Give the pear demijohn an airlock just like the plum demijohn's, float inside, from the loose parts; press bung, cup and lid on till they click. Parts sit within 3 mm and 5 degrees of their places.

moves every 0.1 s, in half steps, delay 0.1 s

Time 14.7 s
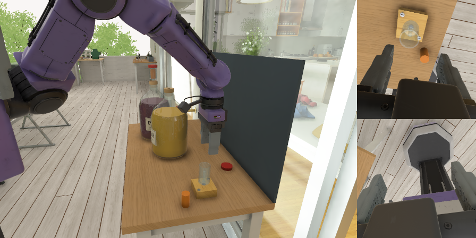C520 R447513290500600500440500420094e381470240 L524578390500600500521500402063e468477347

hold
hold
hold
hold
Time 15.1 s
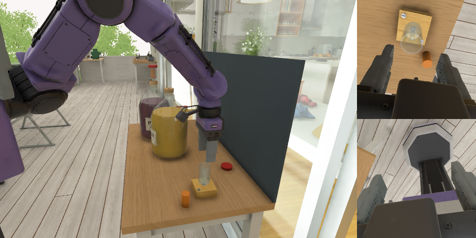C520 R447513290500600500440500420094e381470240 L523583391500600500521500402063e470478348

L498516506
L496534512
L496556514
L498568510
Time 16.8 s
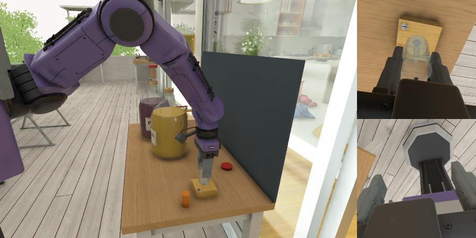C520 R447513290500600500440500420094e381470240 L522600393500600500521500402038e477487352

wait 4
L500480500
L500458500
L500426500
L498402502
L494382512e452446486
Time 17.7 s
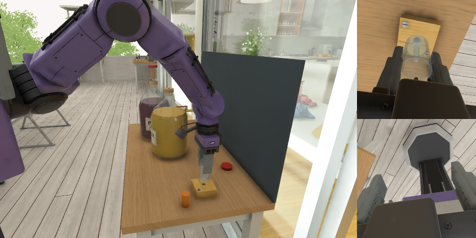C520 R447513290500600500440500420094e381470240 L522595393500600500521500402038e475484351

L486372526e450446492
L478374548
L470380564
L466384576
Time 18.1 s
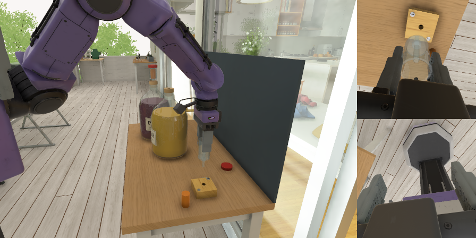C520 R447513290500600500440500420094e381470240 L521576396500600500520500402038e467475350

L464386582
L462388584e464466532
L462390584e468470532
L460392586
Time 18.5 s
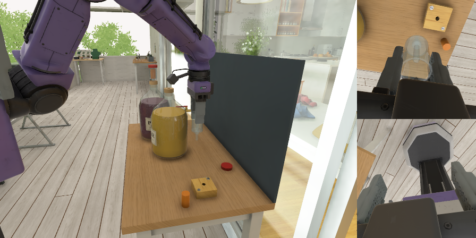C520 R447513290500600500440500420094e381470240 L515557408500600499520499402038e460468355

L460394588
L458398592
L458400596
L456406600e490492550
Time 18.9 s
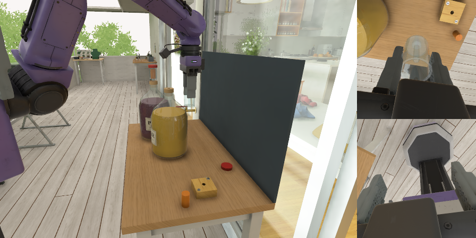C520 R447513290500600500440500420094e381470240 L509540422500600499520499402038e455463362

L454412604e504502548
L450426608e518512548
L450440614e524518556
L450458612e524522562
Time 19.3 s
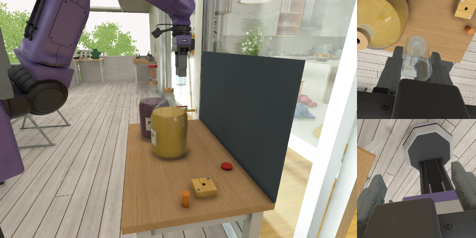C520 R447513290500600500440500420094e381470240 L502525439500600499521499402038e454462370

L454474606e518520566
L460488588e516520558
L470496568e516520544
L480500542e514516526
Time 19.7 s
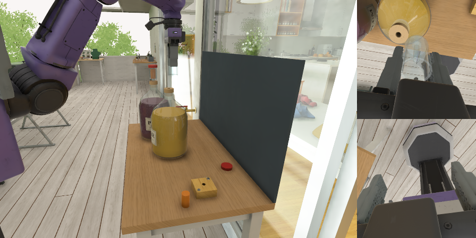C520 R447513290500600500440500420094e381470240 L494520456500600499520499402038e458466381

hold
hold
L500498500
hold
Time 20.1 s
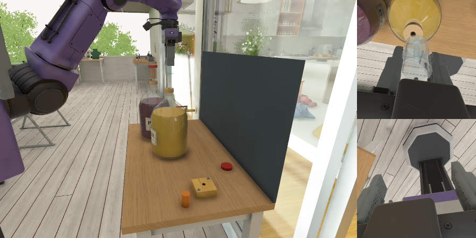C520 R447513290500600500440500420094e381470240 L492520461500600500520500402038e459467384

hold
L494510504
L490522508
L488530510
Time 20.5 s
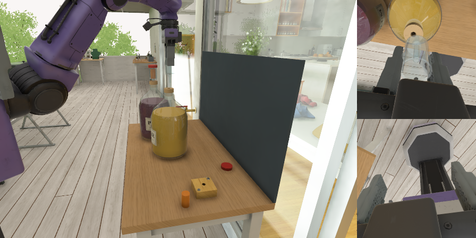C520 R447513290500600500440500420094e381470240 L492520462500600500521500402038e459468384

L492530508
L496528504
L498526500
L500524500
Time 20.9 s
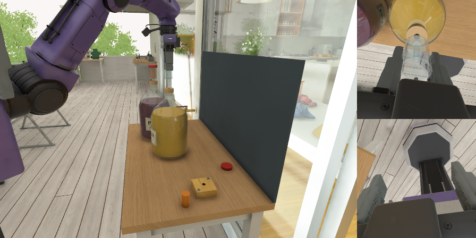C520 R447513290500600500440500420094e381470240 L490525463500600500521500402038e460468385

L498524500
L500524500
L500524500
L500524500
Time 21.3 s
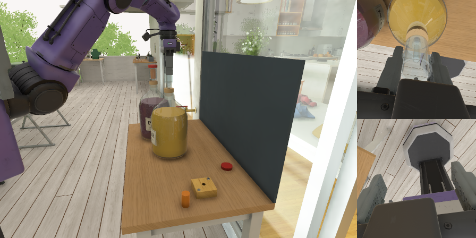C520 R447513290500600500440500420094e381470240 L490529463500600500521500402038e461469385

L500524498
L500524498
L500522500e512510496
L500526500
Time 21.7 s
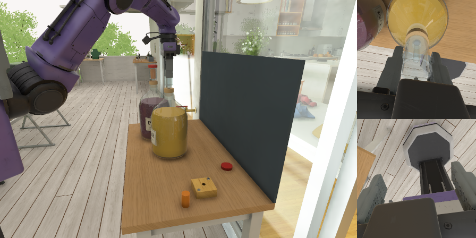C520 R447513290500600500440500420094e381470240 L490532463500600501520501402038e462469384

hold
L500512502
L500498502
L500494502
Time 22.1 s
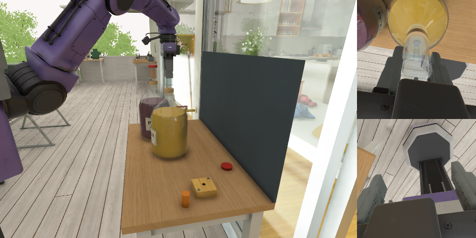C520 R447513290500600500440500420094e381470240 L490532463500600501520501402038e463470384

hold
hold
hold
L498494500502500500530
hold
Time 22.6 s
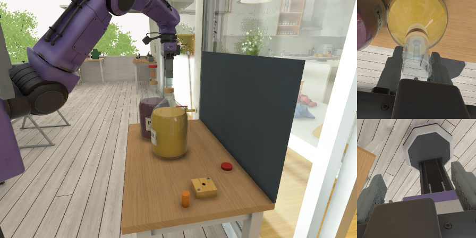C520 R447513290500600500440500420094e381470240 L490532463500600500520500402038e462470384

hold
L500498498500500500500
R498500498 L500498498
R488500486 L502480500
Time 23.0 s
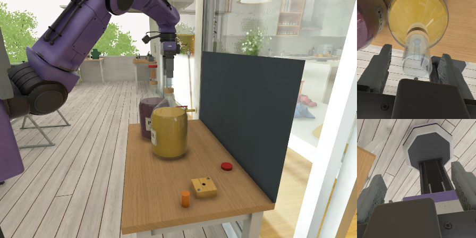C520 R447513290500600500440500420094e381470240 L490531463500600500521500402068e462470384

R476500470 L500458498
R460500452 L500432494
R450500440 L500420484
R450500440 L504426464e482482478
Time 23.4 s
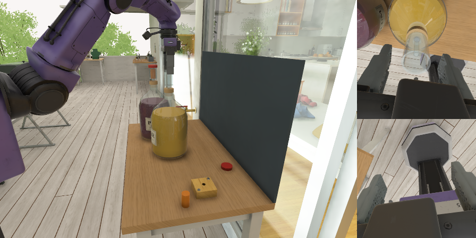C520 R444513287500600500440500420094e378470236 L491526463500600500520500402068e460468384

R458500450 L508444442e488482454
R474500468 L514472414e496484424
L520496392e498486402
L522524376e500494388
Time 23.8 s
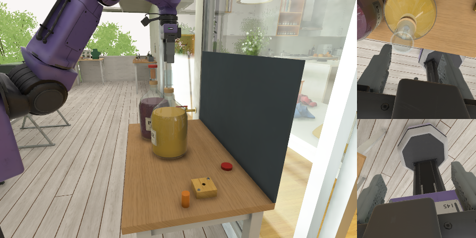C520 R437513278501600500440500420094e370471229 L491516455500600500521500402068e458465378

L522548372e500502386
L520572378e502512392
L518590386498500500482e504520400
R500500500 L518600394e506526410
